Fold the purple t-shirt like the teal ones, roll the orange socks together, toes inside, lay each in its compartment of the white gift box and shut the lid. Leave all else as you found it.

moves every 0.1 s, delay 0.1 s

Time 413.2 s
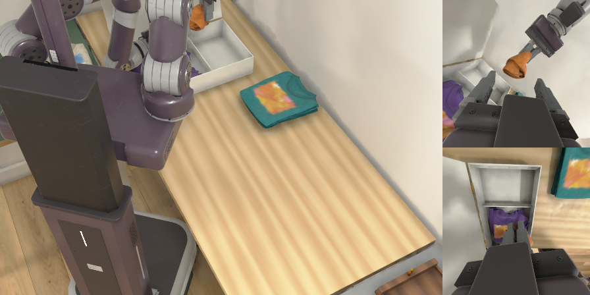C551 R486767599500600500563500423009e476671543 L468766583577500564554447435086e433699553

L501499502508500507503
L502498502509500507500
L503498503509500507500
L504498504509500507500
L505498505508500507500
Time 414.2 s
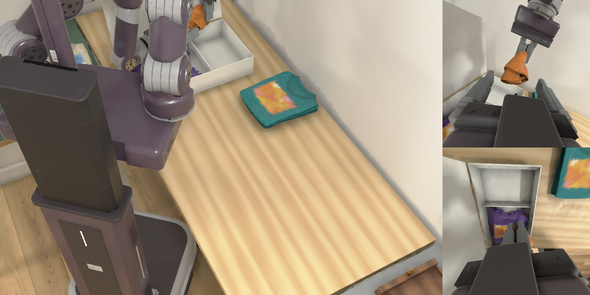C551 R486767599500600500563500423009e476671543 L473766588577500564563482424092e432698554

L501499501
L500499499501500501500
hold
hold
hold
L500499501
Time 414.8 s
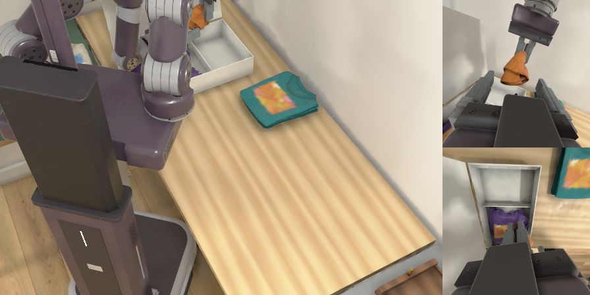C551 R486767599500600500563500423009e476671543 L474766588577500564563486424092e432698554

L502499502
L503499502
L504499503500500500497
L505499504
L506499505
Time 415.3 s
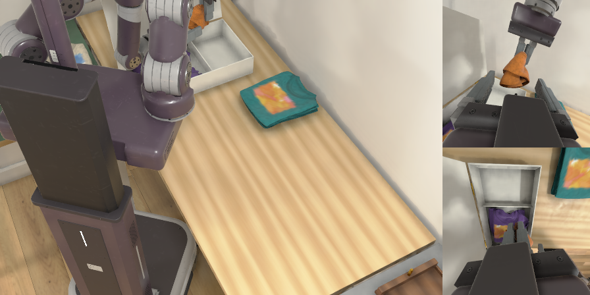C551 R486767599500600500563500423009e476671543 L476766590577500564563486424089e432698554

L507500505
L506500505500500500495
L505499504
L504499503500500500496
L503499502
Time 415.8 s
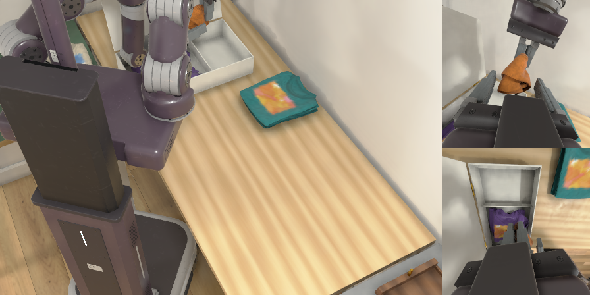C551 R486767599500600500563500423009e476671543 L479766593577500564563486424080e432698554

L502499502500500500494
L502499502
L501499501500500500494
L501499500
L500499500500500500495
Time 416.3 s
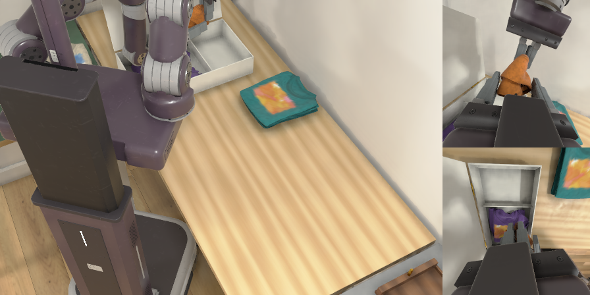C551 R486767599500600500563500423009e476671543 L481766594577500564563486424068e432698555

hold
L499498499500500500495
hold
L499499499501500500495
hold
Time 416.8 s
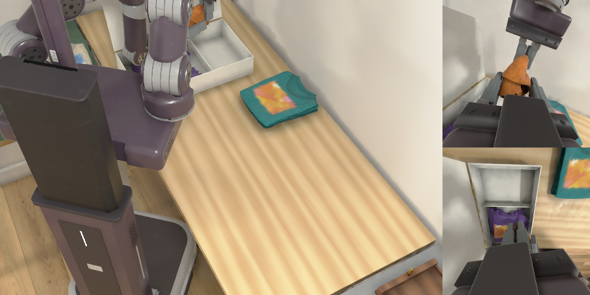C551 R486767599500600500563500423009e476671543 L481766594577500564563486424053e432697555

L499499500501500501496
hold
L499498499501500501496
hold
L499499499501500500497
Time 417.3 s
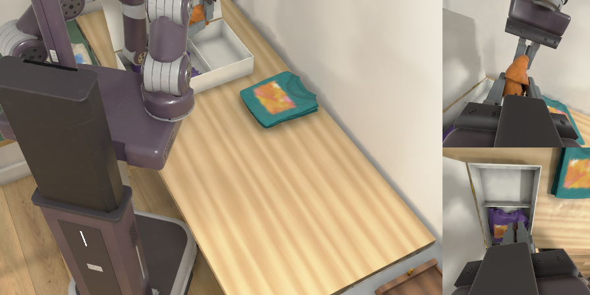C551 R486767599500600500563500423009e476671543 L481766594577501564563489424045e432697555

hold
hold
L499498499
hold
hold
hold
